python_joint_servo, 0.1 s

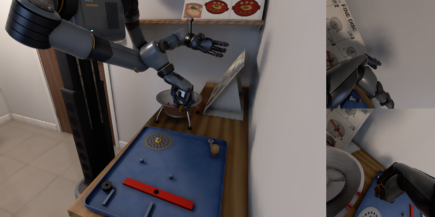R joints 63 51 -93 116 24 -60 88, 522 -30 142, -1 0 -100, 97 23 -1, 14, tips 17 31 123, 25 62 124, 6 63 124, -14 43 57. L joints -13 32 -14 131 9 -25 134, 552 179 354, 58 -79 17, -77 -48 42, 96, tips 17 13 122, 29 -106 123, 6 -107 125, -18 -107 121. Torso joints 822. Base. Camera 810 -637 467, -47 76 -45, 85 52 -1
right.servo_j([1.104, 0.894, -1.617, 2.025, 0.425, -1.044, 1.544])
right.gripper.move(0.014)
right.move_thumb(0.017, 0.031, 0.123)
right.move_index(0.025, 0.062, 0.124)
right.move_middle(0.006, 0.063, 0.124)
right.move_ring(-0.014, 0.043, 0.057)
left.servo_j([-0.221, 0.555, -0.252, 2.287, 0.160, -0.432, 2.347])
left.gripper.move(0.096)
left.move_thumb(0.017, 0.013, 0.122)
left.move_index(0.029, -0.106, 0.123)
left.move_middle(0.006, -0.107, 0.125)
left.move_ring(-0.018, -0.107, 0.121)
torso.move(0.822)
base.move(0.000, 0.000, 0.000)

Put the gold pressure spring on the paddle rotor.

right.servo_j([1.145, 0.837, -1.592, 2.092, 0.464, -1.135, 1.536])
right.gripper.move(0.000)
right.move_thumb(0.018, 0.042, 0.119)
right.move_index(0.025, 0.057, 0.123)
right.move_middle(0.006, 0.056, 0.121)
right.move_ring(-0.013, 0.042, 0.056)
left.servo_j([-0.221, 0.555, -0.252, 2.287, 0.160, -0.433, 2.347])
